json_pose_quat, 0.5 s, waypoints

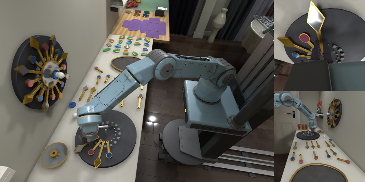R 648 397 845, 11 11 -99, 71 -71 0, 9. Base. Camera 435 662 1514, 5 -68 -73, -99 -14 6
{"arm": {"position": [0.648, 0.397, 0.845], "rotation": [0.029, -0.921, -0.382, -0.074], "gripper": 0.009}, "base": [0.000, 0.000, 0.000]}

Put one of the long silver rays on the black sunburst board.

{"arm": {"position": [0.647, 0.396, 0.831], "rotation": [0.030, -0.920, -0.383, -0.075], "gripper": 0.000}}
